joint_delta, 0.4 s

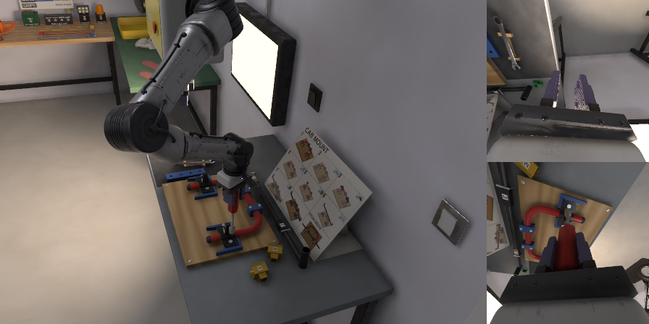R joints -66 40 7 133 24 -64 88, 53 -373 233, 0 0 -100, -89 -45 -1, 29. L joints -29 69 -52 132 8 -60 58, 62 320 207, 0 -1 -100, 26 96 -1, 28. Torso joints 706. Base. Camera -266 -1189 993, 31 75 -58, 94 -35 6

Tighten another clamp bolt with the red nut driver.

R498417552548511430039471 L500500500499500500500500 B500500500
